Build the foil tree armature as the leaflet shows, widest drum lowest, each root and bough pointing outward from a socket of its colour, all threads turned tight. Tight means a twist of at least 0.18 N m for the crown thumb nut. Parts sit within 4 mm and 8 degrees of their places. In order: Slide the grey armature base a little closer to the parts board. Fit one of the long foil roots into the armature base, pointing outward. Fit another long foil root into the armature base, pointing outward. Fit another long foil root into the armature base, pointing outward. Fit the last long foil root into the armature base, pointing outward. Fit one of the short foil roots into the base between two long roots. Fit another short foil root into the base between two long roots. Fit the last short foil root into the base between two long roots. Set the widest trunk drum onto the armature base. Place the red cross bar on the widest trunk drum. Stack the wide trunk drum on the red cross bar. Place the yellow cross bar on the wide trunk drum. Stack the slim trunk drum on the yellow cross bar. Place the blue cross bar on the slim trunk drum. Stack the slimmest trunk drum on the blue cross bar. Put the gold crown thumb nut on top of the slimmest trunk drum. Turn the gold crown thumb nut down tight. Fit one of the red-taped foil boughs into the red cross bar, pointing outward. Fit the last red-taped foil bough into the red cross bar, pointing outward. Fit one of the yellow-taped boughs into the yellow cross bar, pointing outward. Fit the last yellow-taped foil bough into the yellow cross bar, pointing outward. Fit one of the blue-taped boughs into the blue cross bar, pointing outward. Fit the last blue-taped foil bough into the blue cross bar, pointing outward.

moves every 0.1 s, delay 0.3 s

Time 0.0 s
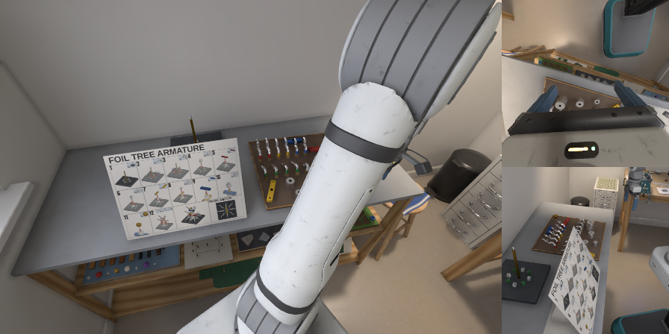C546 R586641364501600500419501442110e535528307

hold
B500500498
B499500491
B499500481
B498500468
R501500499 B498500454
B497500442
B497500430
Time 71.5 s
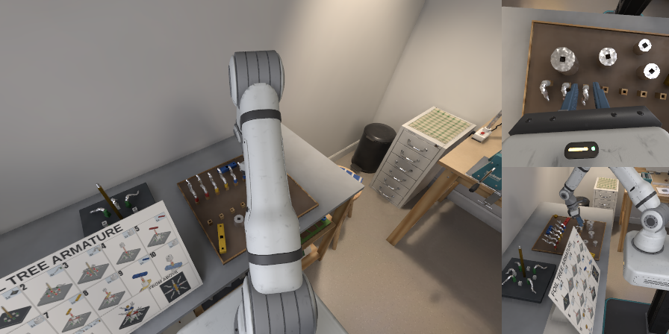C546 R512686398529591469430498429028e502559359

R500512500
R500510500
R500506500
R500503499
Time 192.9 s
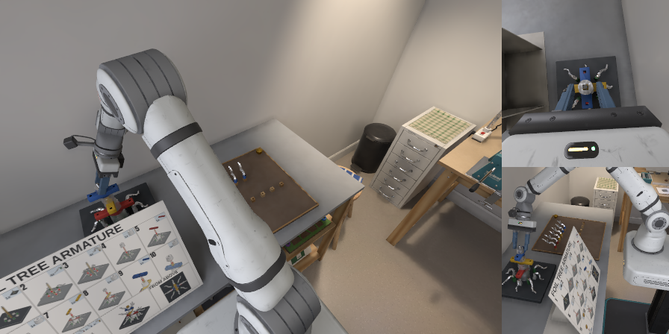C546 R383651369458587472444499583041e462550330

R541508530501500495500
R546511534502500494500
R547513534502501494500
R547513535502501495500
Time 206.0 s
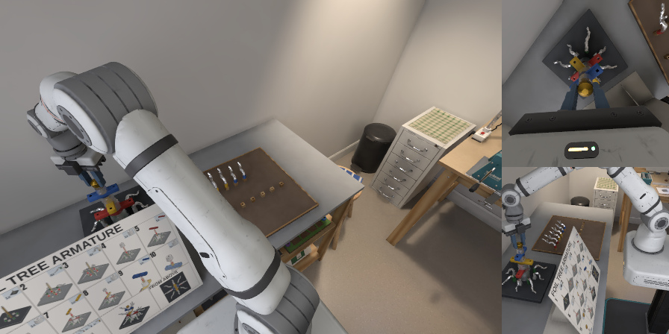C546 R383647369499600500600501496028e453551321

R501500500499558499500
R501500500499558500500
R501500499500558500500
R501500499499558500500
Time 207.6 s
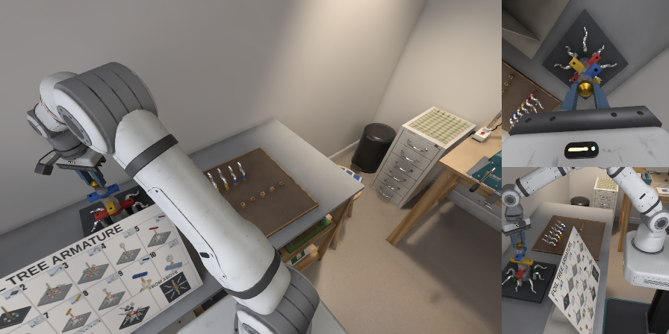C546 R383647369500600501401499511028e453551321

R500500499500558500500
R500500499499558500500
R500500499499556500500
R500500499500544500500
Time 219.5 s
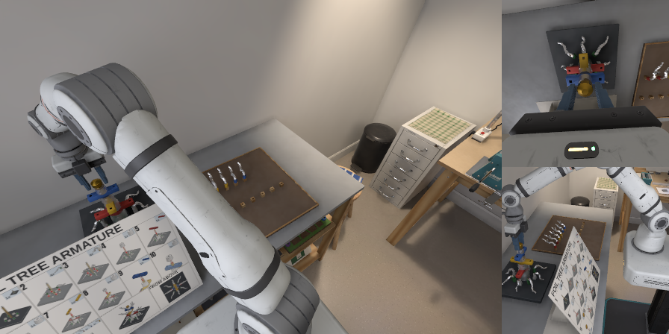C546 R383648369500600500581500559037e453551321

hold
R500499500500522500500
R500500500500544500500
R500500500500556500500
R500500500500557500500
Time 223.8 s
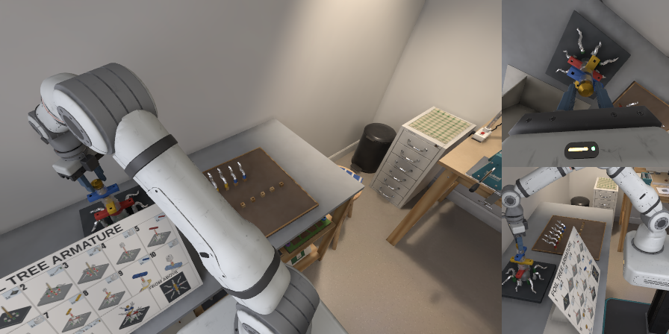C546 R383648369500600500531500595037e453551321

R500500500500439501500
R500500500500438501500
R501499500500438500500
R501499500500438500500
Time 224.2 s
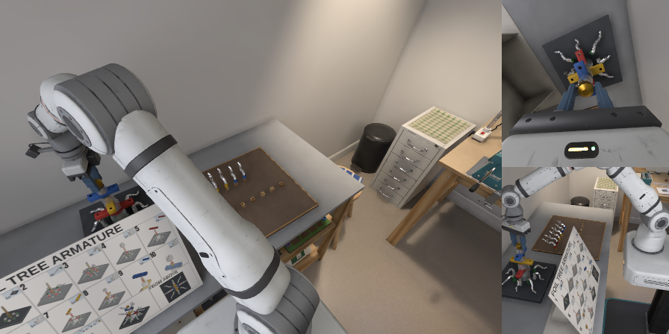C546 R383648369500600500469500595037e453551321

R500500500500439500500
R500500500500439500500
R500500500500438500500
R500499500500438500500
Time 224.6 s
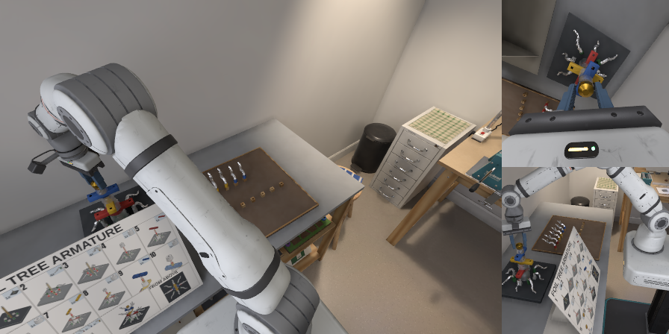C546 R383648369500600500404500529037e453551321

R500500500500438501500
R500500500500439501500
R500500499500439500500
R501499500500438500500
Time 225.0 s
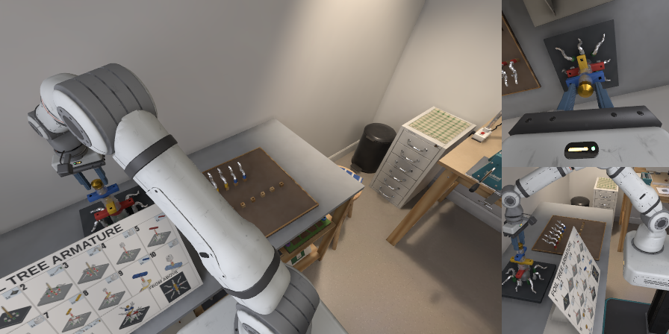C546 R383648369500600500415500447037e453551321

R500500500500438500500
R500500500500438500500
R500500500500438500500
R500499500500438500500
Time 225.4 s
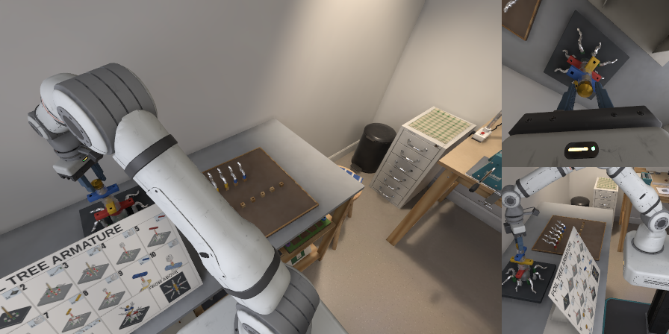C546 R383648369500600500484500401037e453551321

R501499500500439501500
R500500500500439501500
R500500500501438500500
R500500500501438500500
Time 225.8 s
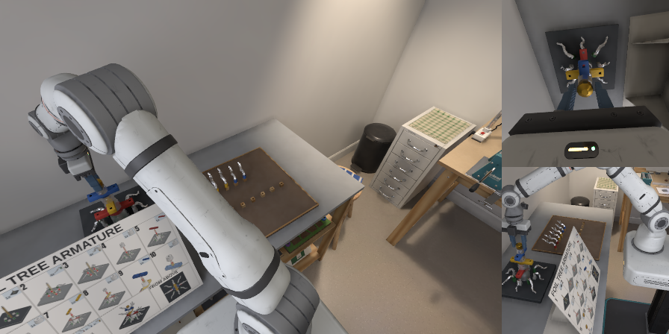C546 R383648369500600500564500423037e453551321

R500500499500438500500
R500499499500441500500
R500500500500454500500
R500500500500470501463
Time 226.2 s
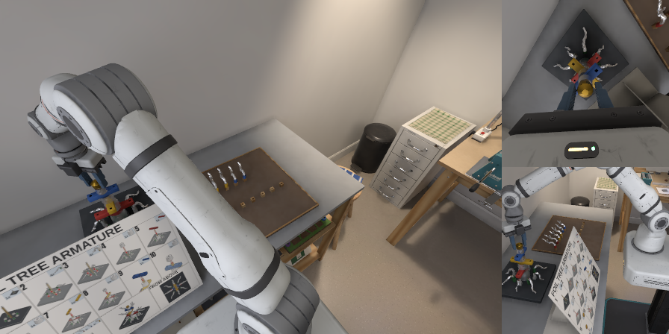C546 R383648369500600501600500498037e453551321

R501500500500485500500
R501499500500495500500
hold
hold
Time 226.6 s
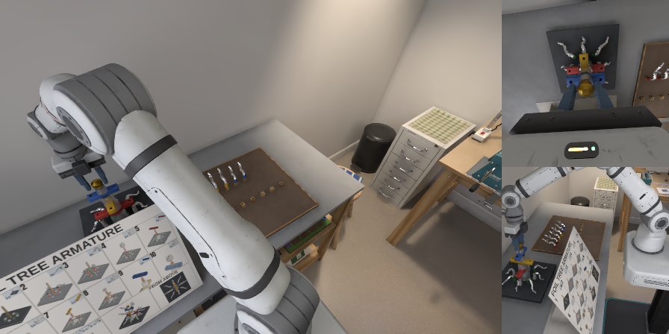C546 R383648369500600501581500559034e453551321

hold
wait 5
R501498499500522500500
R501498499500544500500
R501498499500556500500
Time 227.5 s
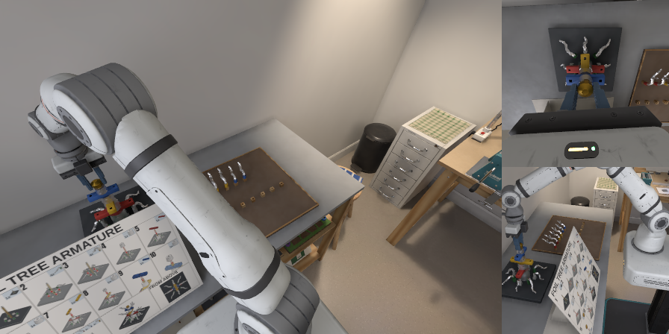C546 R383648369500600501578500563029e453551321

R501498500500557500500
R501498500500558500500
R501498500500558500500
R501498500500558500500
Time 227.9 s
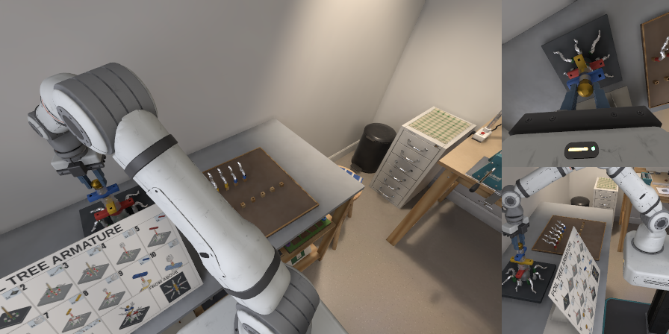C546 R383648369500600501598500520029e453551321

R501498500500557500500
R501498499500557500500
R502498499500558500500
R502498499500558500500
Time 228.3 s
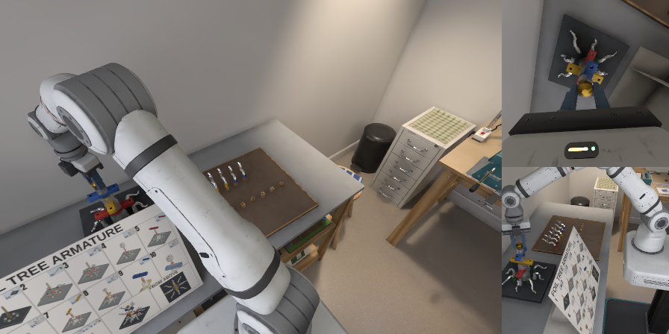C546 R383648369500600501588501453029e453551321

R502498499500558500500
R502498499500557500500
R502498499500557500500
R502498499499558500500
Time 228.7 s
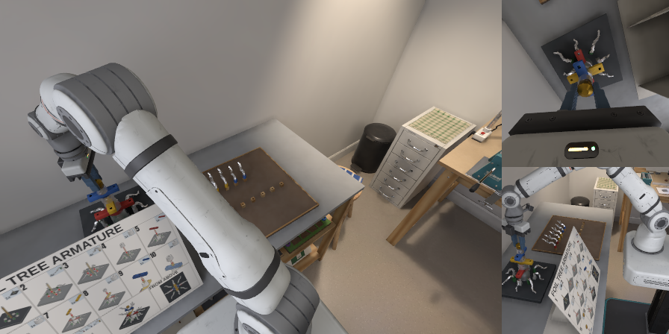C546 R383648369500600501519501402029e453551321

R502498499499558500500
R502499498499558500500
R502499498500557500500
R501499498499557500500
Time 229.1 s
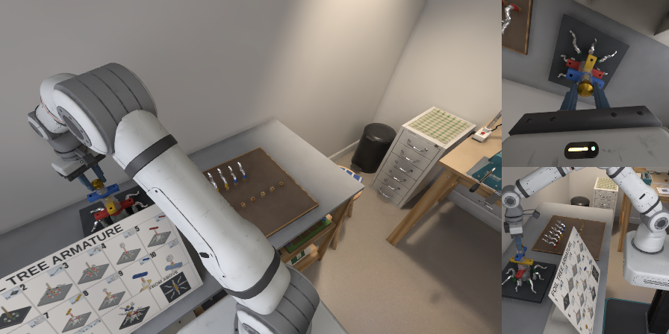C546 R383648369499600501443500418029e453551321

R501499498499558500500
R501499498499558500500
R501499498500558500500
R501499498500557500500
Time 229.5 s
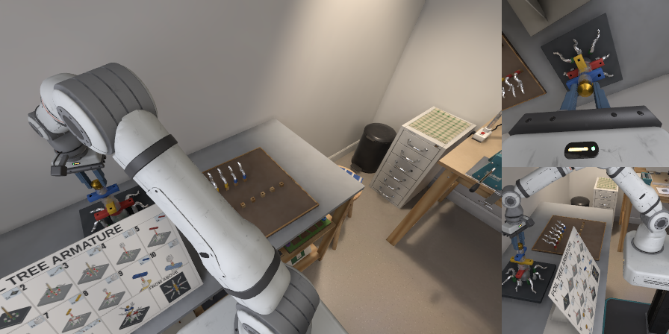C546 R383648369500600501402500482029e453551321

R501499498499557500500
R501499498499558500500
R501499498500558500500
R500499499500558500500
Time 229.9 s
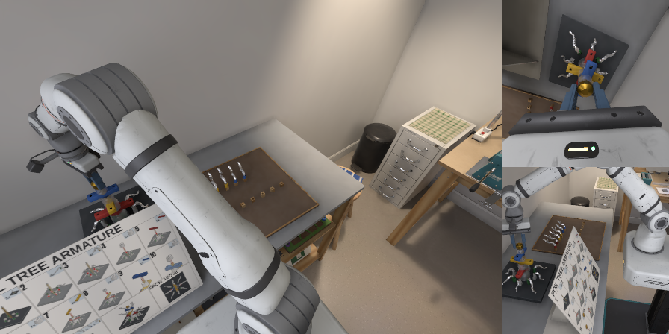C546 R383648369500600501418499558029e453551321

R500499499500555500500
R500499499500544500500
R500499499499529500510
R500499499499515500508
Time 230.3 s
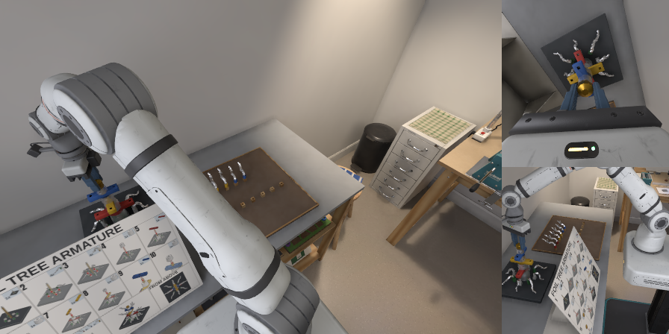C546 R383649369499600501474499597029e453551321

R500499499500506500500
hold
hold
hold
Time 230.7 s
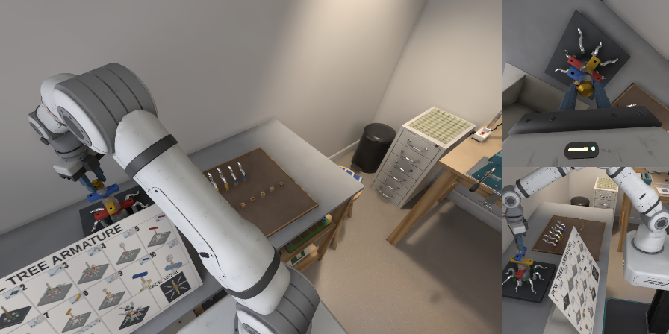C546 R383648369499600500529500596037e453551321

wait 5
R500500500500477500500
R500500500500453500500
R500500500500439500500
R500500500500438500500
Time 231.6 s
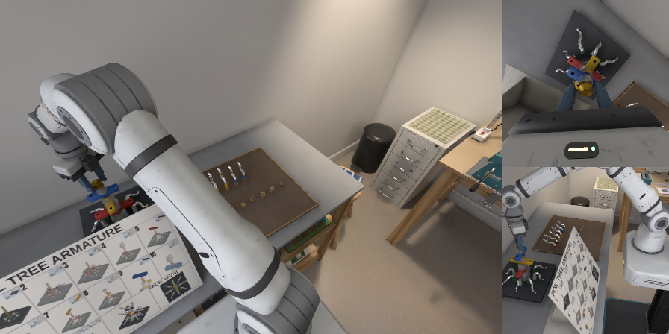C546 R383648369499600501530500595037e453551321

R500500500500438500500
R500500500500439500500
R501499500500439500500
R501499500500438500500
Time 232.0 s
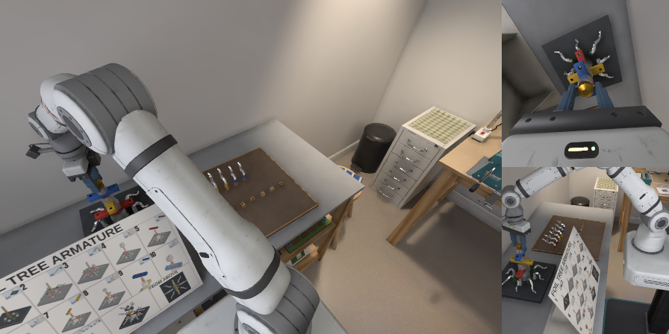C546 R383648369500600500459499591037e453551321

R500499500500438500500
R500500500500438500500
R500500500500438500500
R500500500500438500500
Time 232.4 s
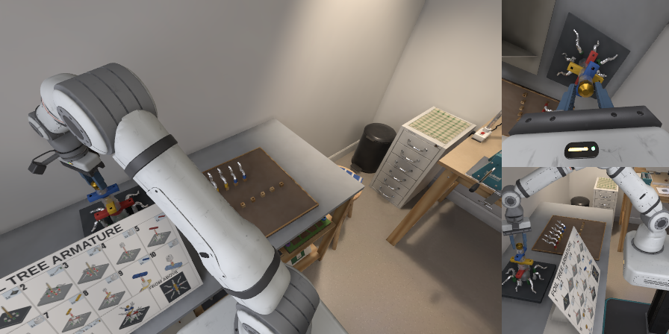C546 R383648369500600501408500539037e453551321

R500500500500439500500
R500500500500439500500
R500500500500439500500
R500499500500438500500
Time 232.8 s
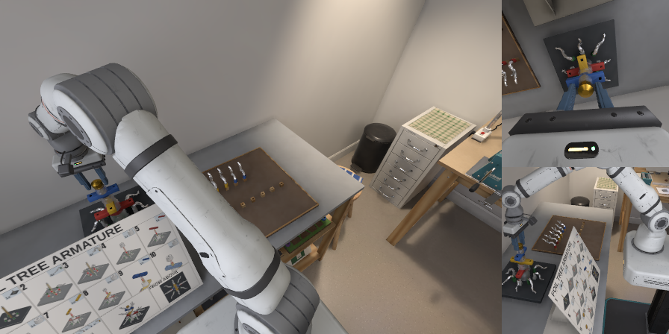C546 R383648369500600501415500447037e453551321

R500500499500438500500
R500500499500438500500
R501500500500438500500
R501499500500438500500
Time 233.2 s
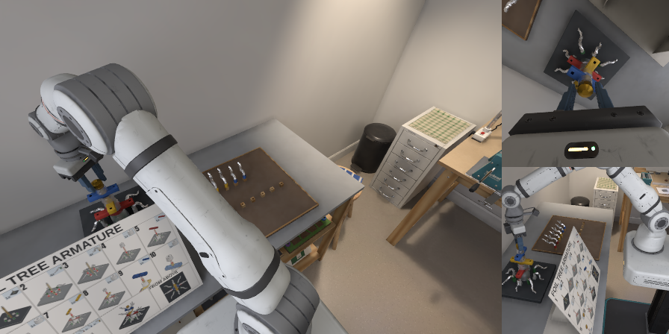C546 R383648369500600500484500401037e453551321

R500499500500439500500
R500499500500439500500
R500500500500438501500
R500500500500438501500
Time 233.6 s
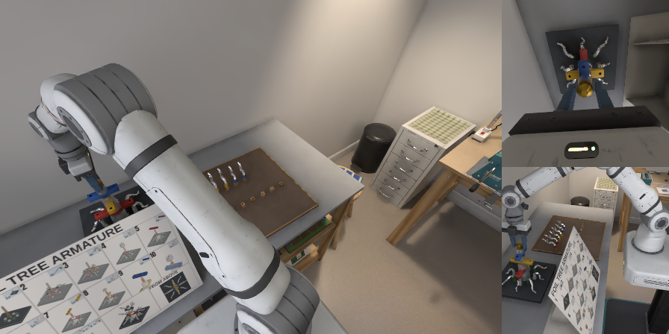C546 R383648369500600500564500424037e453551321

R500500500500439500500
R500500500500441500500
R500500500500454500500
R500499500500469500463
